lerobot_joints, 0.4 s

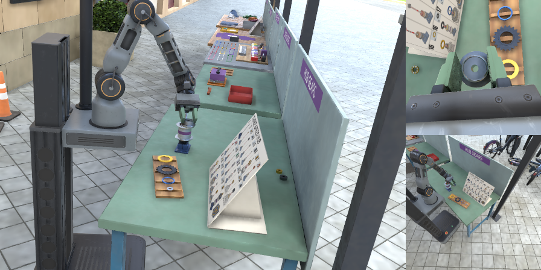R joints -12 14 136 -67 60 -35, 384 -86 1050, 11 -79 -61, -99 -14 0, 39. Torso joints 578. Base. Camera 227 -1645 1617, 13 92 -37, 99 -9 11
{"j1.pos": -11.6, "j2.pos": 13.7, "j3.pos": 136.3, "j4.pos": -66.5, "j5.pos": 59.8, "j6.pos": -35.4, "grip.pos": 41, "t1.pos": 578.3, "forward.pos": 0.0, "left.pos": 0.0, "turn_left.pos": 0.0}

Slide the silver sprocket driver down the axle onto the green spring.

{"j1.pos": -27.5, "j2.pos": 15.5, "j3.pos": 127.3, "j4.pos": -52.4, "j5.pos": 70.9, "j6.pos": -37.2, "grip.pos": 35, "t1.pos": 578.4, "forward.pos": 0.0, "left.pos": 0.0, "turn_left.pos": 0.0}
